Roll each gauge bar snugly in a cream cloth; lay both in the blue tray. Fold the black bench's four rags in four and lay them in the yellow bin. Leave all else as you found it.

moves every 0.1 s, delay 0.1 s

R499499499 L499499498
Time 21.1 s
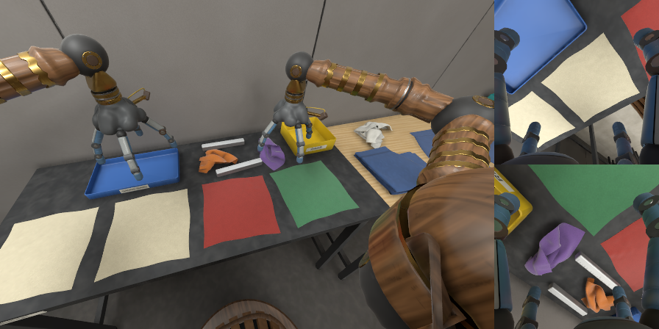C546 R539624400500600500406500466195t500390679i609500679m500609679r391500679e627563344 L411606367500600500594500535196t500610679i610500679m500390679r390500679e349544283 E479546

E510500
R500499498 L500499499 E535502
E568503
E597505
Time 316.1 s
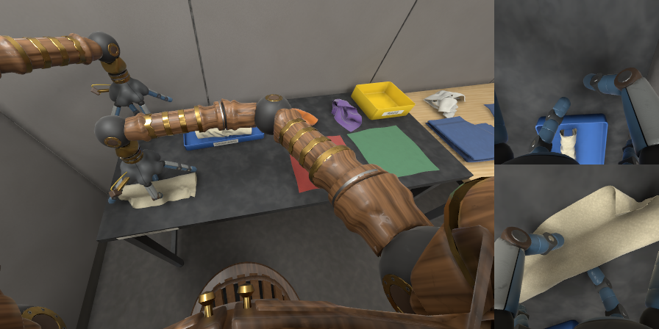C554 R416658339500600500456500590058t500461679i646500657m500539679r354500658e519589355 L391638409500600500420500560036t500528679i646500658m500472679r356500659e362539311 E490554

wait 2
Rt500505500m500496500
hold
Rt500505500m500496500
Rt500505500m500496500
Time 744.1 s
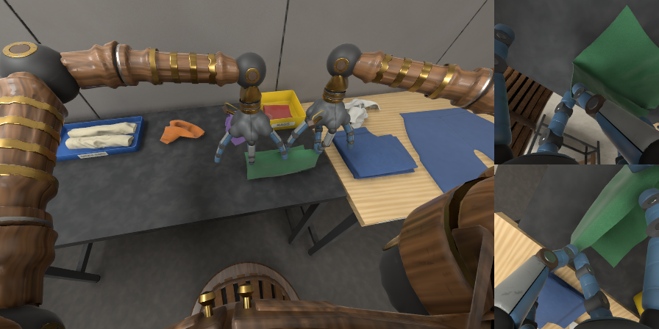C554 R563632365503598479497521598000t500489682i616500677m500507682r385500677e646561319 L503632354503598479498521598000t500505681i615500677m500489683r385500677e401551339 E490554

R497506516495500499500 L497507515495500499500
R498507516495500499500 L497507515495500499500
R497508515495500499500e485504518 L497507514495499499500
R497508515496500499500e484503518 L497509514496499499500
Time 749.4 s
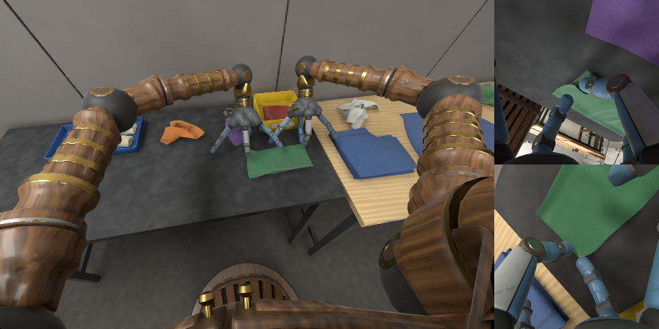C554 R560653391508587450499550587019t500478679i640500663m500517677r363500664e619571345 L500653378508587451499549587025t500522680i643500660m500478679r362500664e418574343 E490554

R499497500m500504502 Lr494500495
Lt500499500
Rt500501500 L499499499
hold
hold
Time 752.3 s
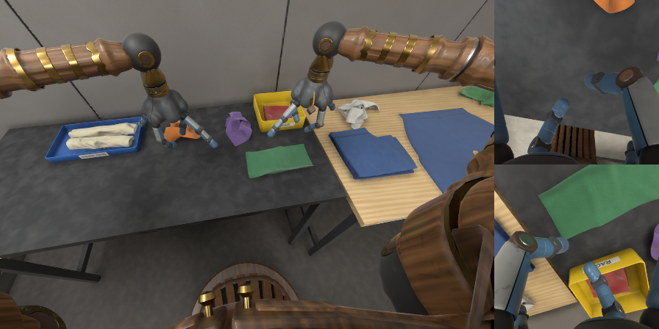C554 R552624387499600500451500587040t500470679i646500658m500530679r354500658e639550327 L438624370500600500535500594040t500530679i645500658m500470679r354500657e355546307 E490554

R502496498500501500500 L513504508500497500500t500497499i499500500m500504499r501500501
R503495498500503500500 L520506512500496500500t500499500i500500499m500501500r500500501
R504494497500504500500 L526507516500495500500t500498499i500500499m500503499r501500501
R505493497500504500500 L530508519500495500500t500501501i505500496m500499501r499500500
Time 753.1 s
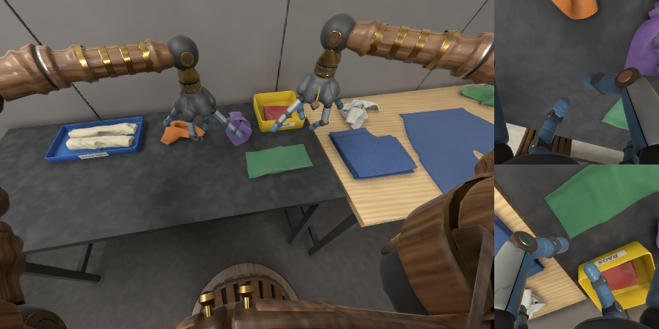C554 R556620386499600500459500591040t500470679i646500658m500530679r354500658e641548324 L459630383499600499522501598038t500529679i645500659m500472679r355500658e372549323 E490554

R505492497500504499500 L532509520501494500500
R504492497500504499500 L532509520501494500500e533514520
R504492497500504500500 L532510520501494499500e534515519
R505493497500504500500 L531510520501494499500
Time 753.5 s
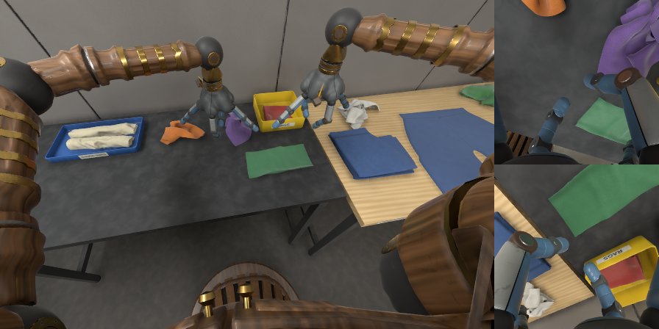C554 R558617385500600500465500594040t500470679i646500658m500530679r354500658e642546322 L474635393499600499513501599038t500529679i646500657m500472679r355500659e387554333 E490554

R506492497500504500500 L530511518501495500500
R505492497500504500500 L524520514502496500500
R504492497500504500500 L517528510502497500500
R503493497500503500500e500495498 L507530505
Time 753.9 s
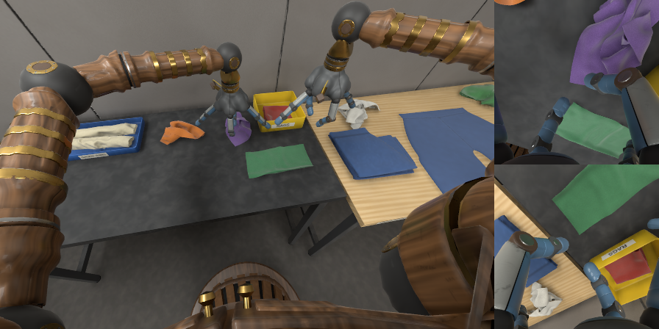C554 R561614384499600500471500596040t500470679i646500658m500530679r354500658e643545320 L486643400499600499505501600038t500529679i646500657m500472679r355500659e401558339 E490554

R503494497500502500500 L501526500
R502496497500502500500 L498519498501500499500
R501497498 L499513498
L499506499
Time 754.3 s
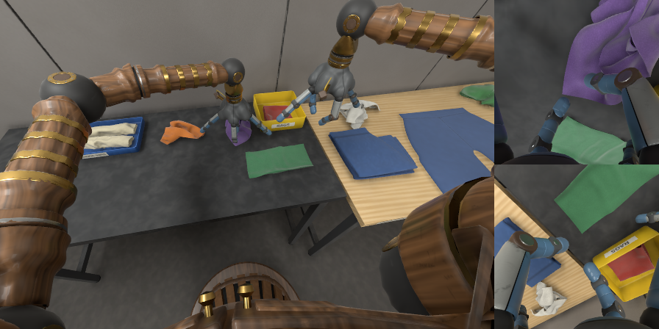C554 R562612383499600500474500597040t500470679i646500658m500530679r354500658e644542318 L488654401500600500505500600038t500529679i646500657m500472679r355500659e405565340 E490554

hold
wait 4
L499499499
R499498498
hold
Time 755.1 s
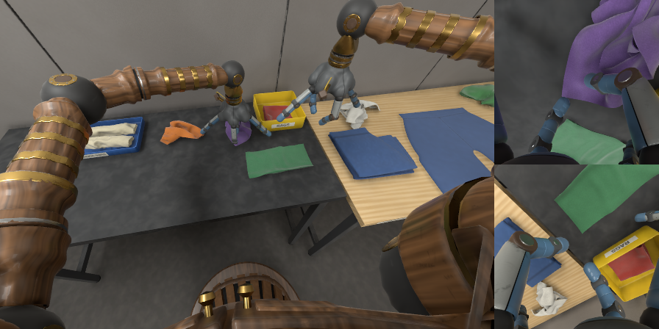C554 R562612383499600500474500597040t500470679i646500658m500530679r354500658e644542318 L488655401500600500505500600038t500529679i646500657m500472679r355500659e404566340 E490554

hold
hold
L499502499
L499504499
L499506499
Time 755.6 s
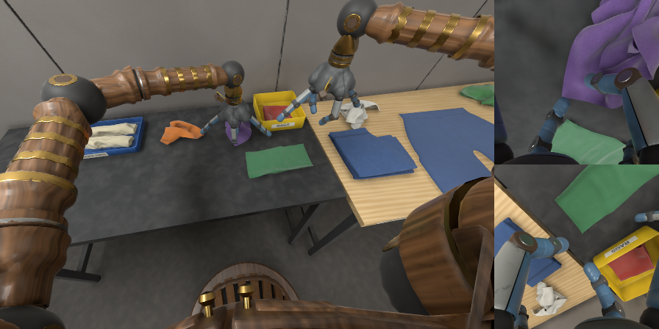C554 R562612383499600500474500597040t500470679i646500658m500530679r354500658e644542318 L487655401500600500505500600038t500529679i646500657m500472679r355500659e404566340 E490554

L499506499
hold
hold
hold
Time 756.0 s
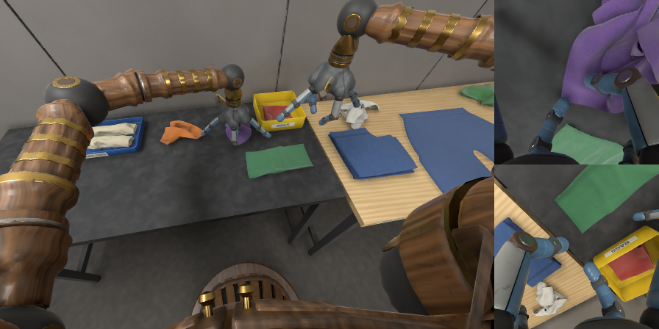C554 R562612383499600500474500597040t500470679i646500658m500530679r354500658e644542318 L487657401500600500505500600038t500529679i646500657m500472679r355500659e405567340 E490554

L499500499
hold
L500501498
hold
L499500499
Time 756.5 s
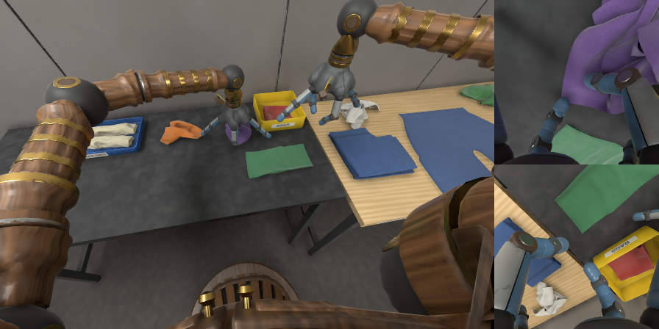C554 R562612383499600500474500597040t500470679i646500658m500530679r354500658e644542318 L488658401500600500505500600038t500529679i646500657m500472679r355500659e405568340 E490554

L499500499
L499501499
L499502499
L499503499
hold
hold
Lt500501500m500499500
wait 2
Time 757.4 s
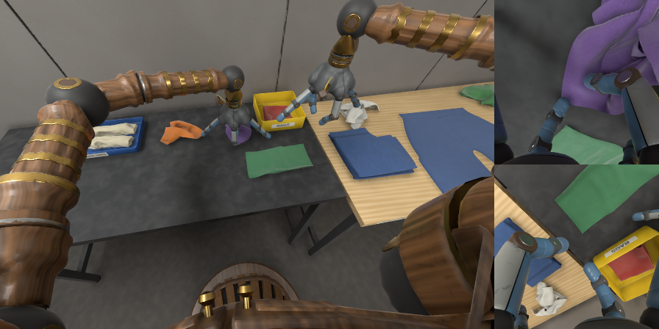C554 R562612383499600500474500597040t500470679i646500658m500530679r354500658e644542318 L488658402500600500505500600037t500528678i646500657m500472678r355500659e405568341 E490554

R499499499
Lm500498501
hold
Lt500496501m500503501
hold
L499503498t500495500m500504500
Lt500495500m500505500
L499502497t500495500m500504500
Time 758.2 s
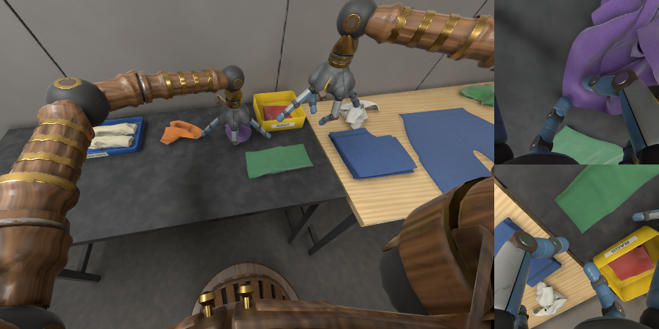C554 R562612383499600500474500597040t500470679i646500658m500530679r354500658e644542318 L488658402500600501505499600030t500524679i646500657m500475679r355500659e405568341 E490554

Lt500495500m500504500
L499502498t500495500m500504500
Lt500495500m500504500
Lt500496500m500504500
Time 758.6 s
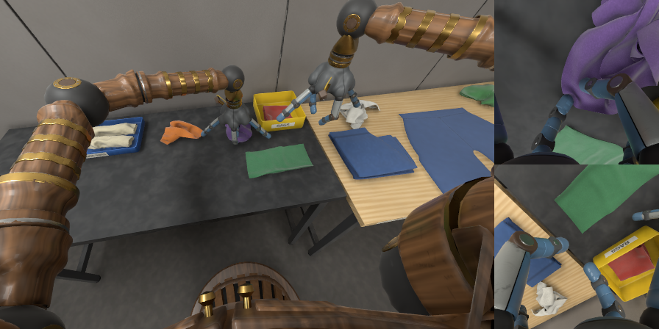C554 R562612383499600500474500597040t500470679i646500658m500530679r354500658e644542318 L488658402500600501505499600018t500518679i646500657m500480678r355500659e405568340 E490554

Lt500496500m500504500
Lt500496500m500504500
Lt500496501m500504501
L499502498t500496501m500504501
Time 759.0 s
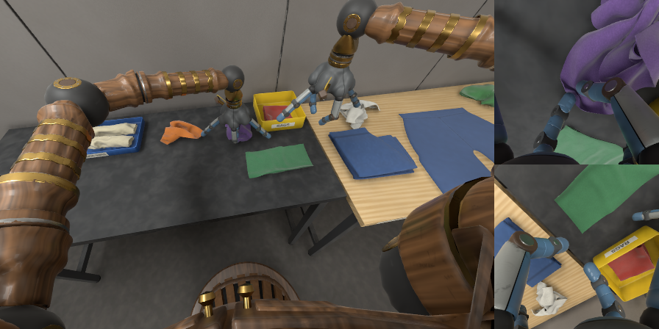C554 R562612383499600500474500597040t500470679i646500658m500530679r354500658e644542318 L488658402500600501505499600007t500512678i646500657m500485678r355500659e405568340 E490554

Lt500496500m500504500
Lt500495500m500505500
Lt500494501m500505500
L499502498t500493500m500502499
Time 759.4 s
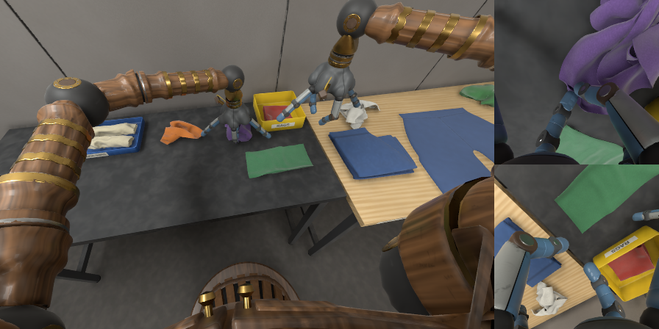C554 R562612383499600500474500597040t500470679i646500658m500530679r354500658e644542318 L488658402500600501505499600000t500508680i646500657m500489679r355500659e405568341 E490554

Lt500492495i498500502m500511494r500500499
Lt500487492i493500506m500519489r504500503
L499503497t500484490i493500506m500524486r507500506
L499502498i492500506r507500506
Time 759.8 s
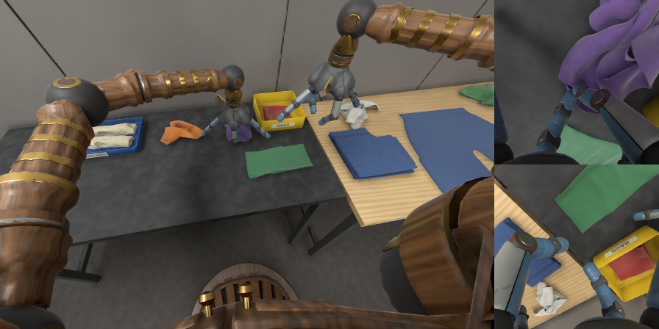C554 R562612383499600500474500597040t500470679i646500658m500530679r354500658e644542318 L488658402500600500505500600000t500505681i644500659m500489680r359500662e405568340 E490554

Li492500506r506500504
Li492500506r505500504
Li492500505r505500503
Li492500505r506500504
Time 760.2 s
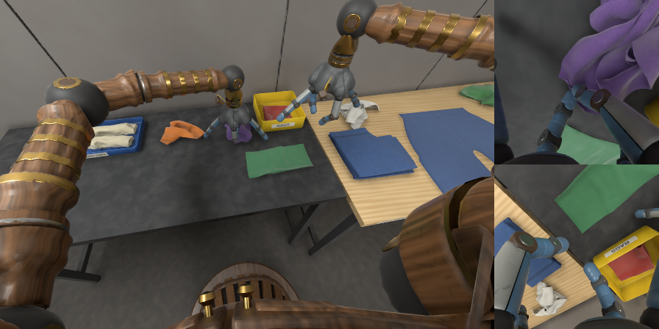C554 R562612383499600500474500597040t500470679i646500658m500530679r354500658e644542318 L488658402500600500505500600000t500504680i633500668m500491680r368500669e405568341 E490554

L499502499i492500505
Li492500505r505500503
Li492500504r502500501
Li495500502
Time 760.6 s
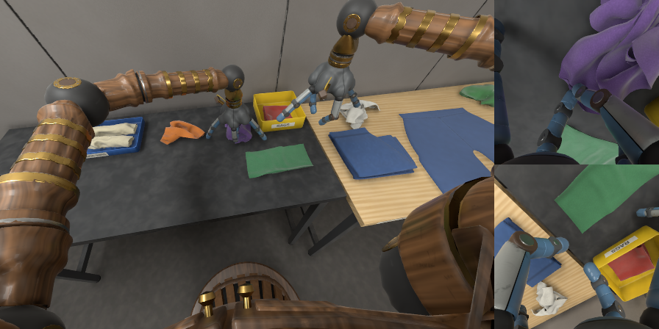C554 R562612383499600500474500597040t500470679i646500658m500530679r354500658e644542318 L488658402500600500505500600000t500504680i624500673m500491680r374500673e405568341 E490554

Li496500501r502500501
Li496500502
hold
Li498500501r502500501
hold
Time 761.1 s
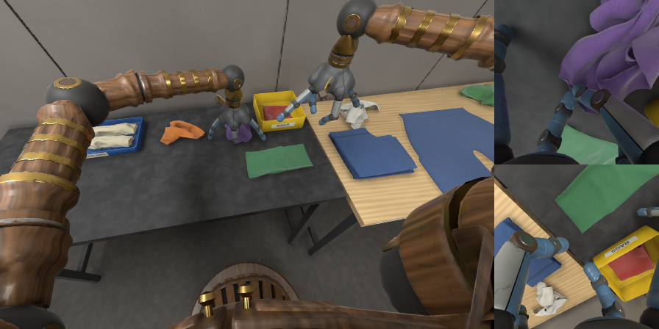C554 R562612383499600500474500597040t500470679i646500658m500530679r354500658e644542318 L488658402500600500505500600000t500504680i616500677m500491680r377500674e405568341 E490554

hold
Lr502500501
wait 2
L499498498r501500500
L499496498r501500500
L500491497r502500500
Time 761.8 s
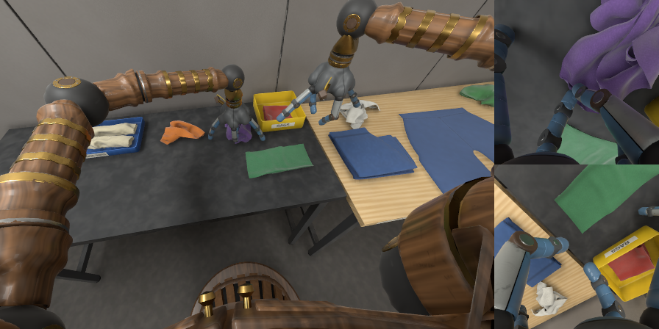C554 R562612383499600500474500597040t500470679i646500658m500530679r354500658e644542318 L487658401500600500505500600000t500504680i615500677m500491680r380500676e405567340 E490554

L500487496r503500501
L500484497r504500501
L500483497
L500483497
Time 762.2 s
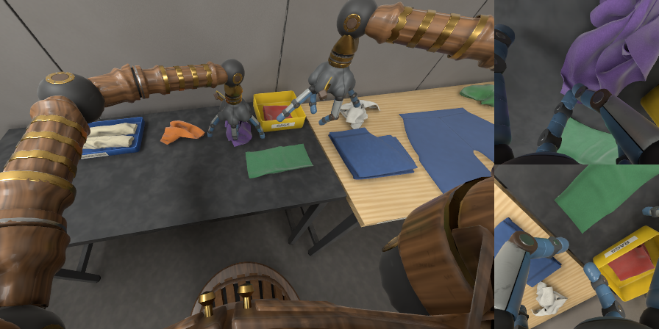C554 R562612383499600500474500597040t500470679i646500658m500530679r354500658e644542318 L488652401500600500504500600000t500504680i615500677m500491680r384500677e404565340 E490554

L500484496
L499487497
L499489497t500499497i508500496m500507497r491500496
L500491498i516500492r484500492
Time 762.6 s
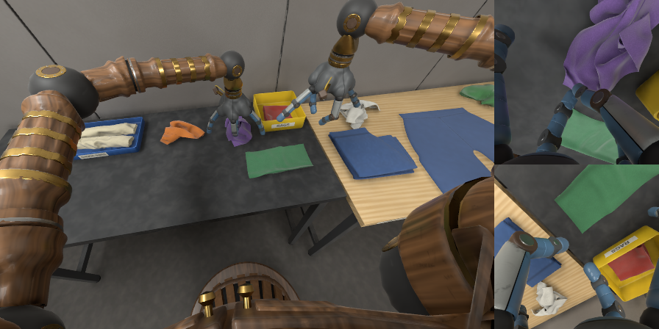C554 R562612383499600500474500597040t500470679i646500658m500530679r354500658e644542318 L488645399500600500505500600000t500505680i617500676m500491680r383500676e403560340 E490554

L500493498i519500489r481500490
Li512500493m500506496r488500493
Lt500496498i506500495m500503498r494500496
Li503500497m500503498r497500497
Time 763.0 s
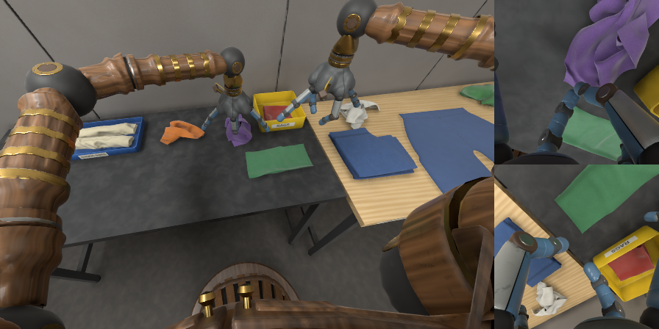C554 R562612383499600500474500597040t500470679i646500658m500530679r354500658e644542318 L488644399500600500505500600000t500508680i634500667m500493679r366500667e403559340 E490554

Lt500496497i501500499m500504497r499500499
hold
Li499500501m500505497r501500501
L499499499500499500500t500497498i498500502m500504498r502500502
L499499499500498500500t500504500i501500499m500496500r499500499
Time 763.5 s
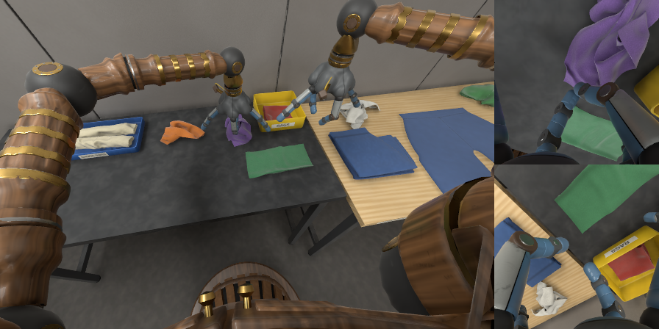C554 R562612383499600500474500597040t500470679i646500658m500530679r354500658e644542318 L488644399500600500505500600000t500508679i636500666m500492679r364500666e403560340 E490554

L498500500500497500500t500514500i507500495m500482501r493500495
L497501501500495500500t500525500i511500492m500475502r489500491
L497501501500493499500i509500493m500476501
L497501501500492499500t500514500
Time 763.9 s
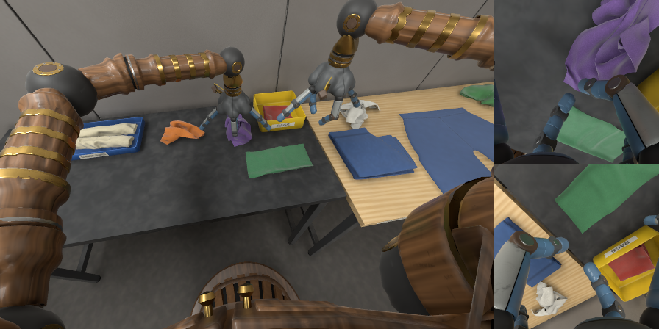C554 R562612383499600500474500597040t500470679i646500658m500530679r354500658e644542318 L487644400500600500498500600033t500527679i644500660m500474679r357500660e403560340 E490554

L497501502501492500500
L496501502501492500500m500498500
L496500502500491500500
L497501501500491500500t500499500m500501500
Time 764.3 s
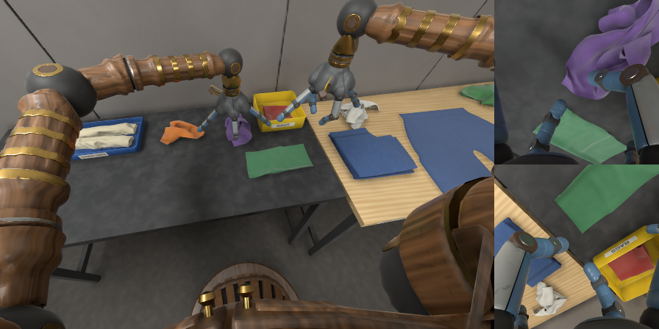C554 R562612383499600500474500597040t500470679i646500658m500530679r354500658e644542318 L486645401500600500487500599052t500536679i646500658m500464679r354500658e402560339 E490554

L497501501500492500500
L497502501500492500500
L497502501500492500500
L497505501500494500500
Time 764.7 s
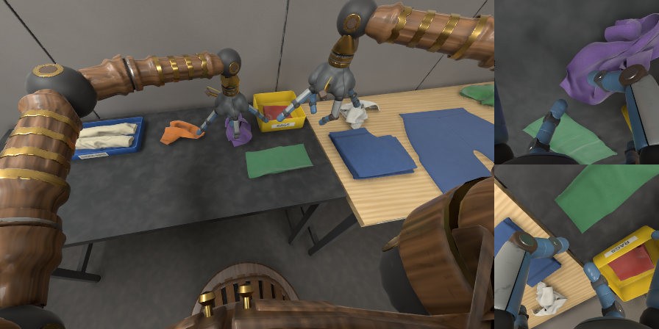C554 R562612383499600500474500597040t500470679i646500658m500530679r354500658e644542318 L485646402500600500474500596050t500535679i646500658m500465679r354500658e402560340 E490554

L497509501500495500500
L497512500
L498514499
L498514499r504501504
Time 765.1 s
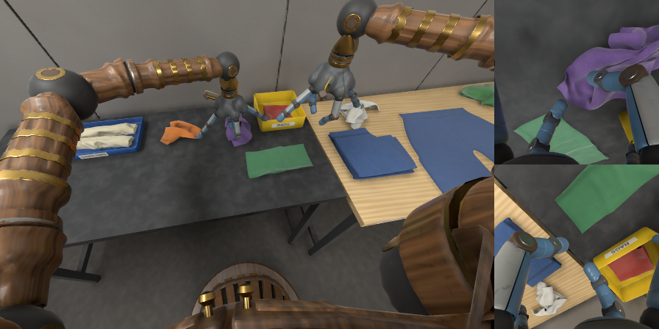C554 R562612383499600500474500597040t500470679i646500658m500530679r354500658e644542318 L485650403502600501467500594050t500535679i646500658m500465679r348499652e401563339 E490554

L499512499r508502508
L499510499r510502510
Lr512502512
Lr515502515
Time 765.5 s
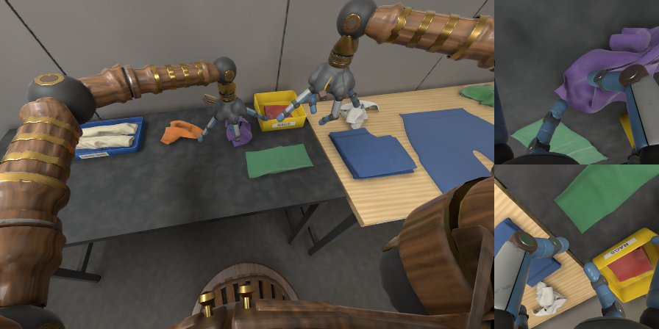C554 R563612384499600500474500597040t500470679i646500658m500530679r354500658e644542318 L485652404505600502467500594050t500535679i646500658m500465679r345499648e400565339 E490554

Lr514502514
Lr516502515
L498510498r518502516
L498514498r519501517
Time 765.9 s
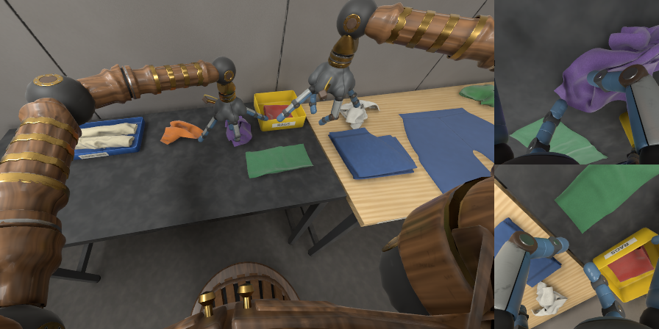C554 R562612384499600500474500597040t500470679i646500658m500530679r354500658e644542318 L485652404506600502467500594050t500535679i646500658m500465679r346500650e399565339 E490554

L498516498r519501517
L498517498r522500520
L499510498r518499514
Lr511499508
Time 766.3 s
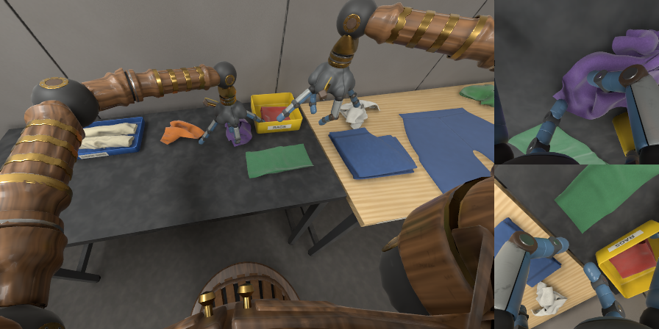C554 R562612384499600500474500597040t500470679i646500658m500530679r354500658e644542318 L485656403504600501466500594050t500535679i646500658m500465679r358502661e400567339 E490554

Lr497499498
Lr494499495
Lr492499494
Lr492499493
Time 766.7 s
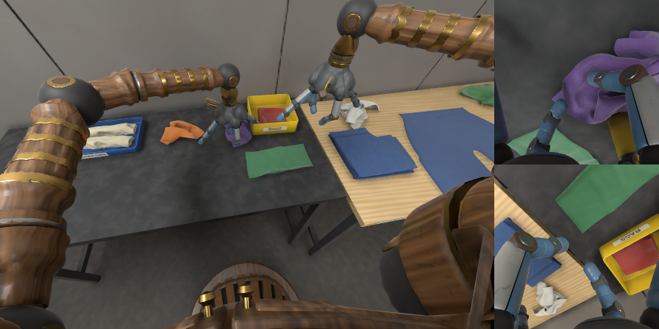C554 R562611383499600500474500597040t500470679i646500658m500530679r354500658e644542318 L484657403500600500466500594050t500535679i646500658m500465679r363501665e403566340 E490554

L500500499r492499494
L500501499r495500496
L499502498
L499503498
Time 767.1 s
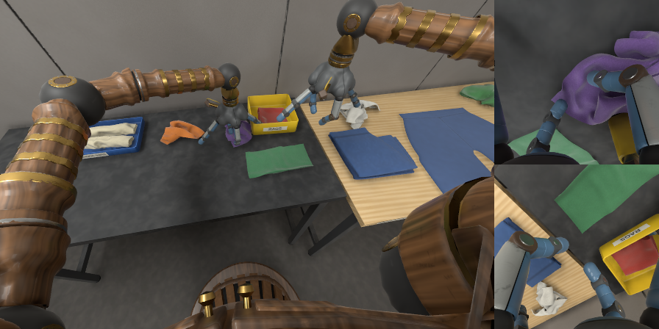C554 R562612383499600500474500597040t500470679i646500658m500530679r354500658e644542318 L485658403500600500466500594050t500535679i646500658m500465679r354500658e403567340 E490554

hold
Lm500499500
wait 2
Lt500501500
hold
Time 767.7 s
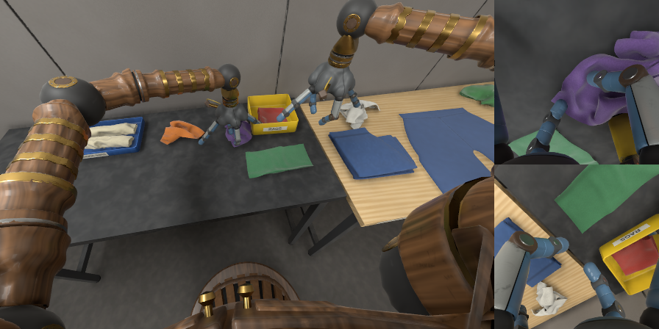C554 R562612383499600500474500597040t500470679i646500658m500530679r354500658e644542318 L484658403500600500466500594049t500534678i646500658m500465679r354500658e403567340 E490554

Lr501500501
L499502499
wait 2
Lt500499500m500502500r499500499
Lt500496500m500504500
hold
L500502498t500496501m500504501
Lt500497501m500503501
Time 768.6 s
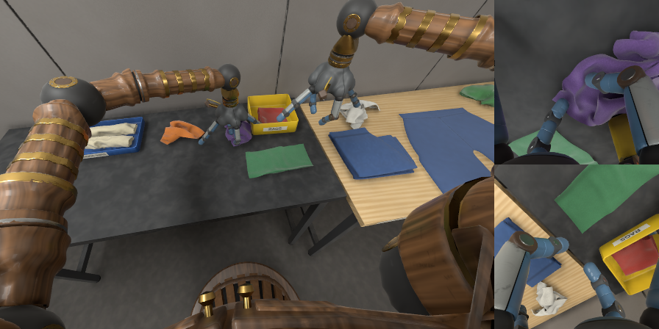C554 R562612383499600500474500597040t500470679i646500658m500530679r354500658e644542318 L484658403500600500466500594040t500530678i646500658m500470678r355500658e403567340 E490554

Lt500496501m500504501
Lt500496500m500504500
L499502499t500495500m500505500
Lt500496500m500504500
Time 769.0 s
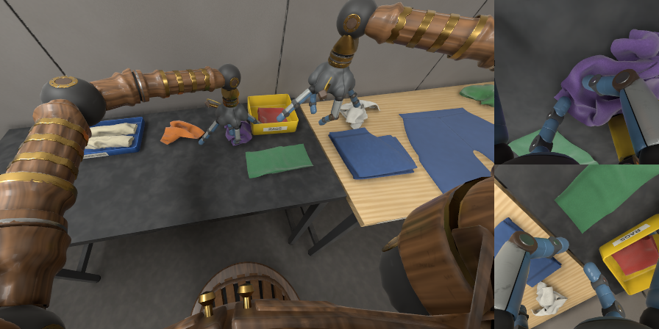C554 R562612383499600500474500597040t500470679i646500658m500530679r354500658e644542318 L485658403500600500466500594031t500525678i646500658m500475678r355500659e403567340 E490554

Lt500496500m500504500
Lt500496501m500504501
Lt500496501m500504501
Lt500496501m500504501
